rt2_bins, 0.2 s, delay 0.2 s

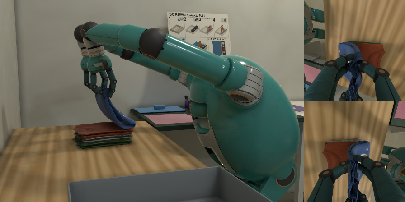R 519 -176 205, -25 0 -97, -96 -14 25, 2, tips 0 -12 146, 12 7 148, -12 8 148. L 503 -53 205, -23 -7 -97, 96 13 -24, 0, tips 0 11 146, 12 -7 149, -12 -7 148. Base. Camera 667 1210 357, -26 -96 -14, -97 26 0

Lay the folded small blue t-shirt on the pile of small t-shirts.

0 136 129 122 127 130 128 255 128 128 128 128 128 128 128 128 128 136 129 121 126 130 128 255 128 128 128 128 128 128 128 128 128 128 128 128
